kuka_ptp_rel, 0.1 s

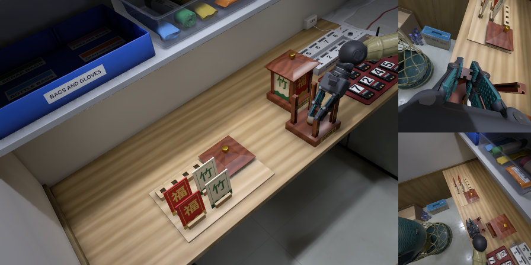R joints 97 62 85 121 117 53 -38, 627 -114 1052, 2 67 -74, 100 -2 1, 17. Torso joints 649. Camera 133 641 1901, 62 -34 -71, -61 -77 -17

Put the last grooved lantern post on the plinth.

PTP_REL {A1 0.17, A2 -0.02, A3 0.07, A4 -0.02, A5 0.29, A6 0.20, A7 0.25}
GRIP(31.6)
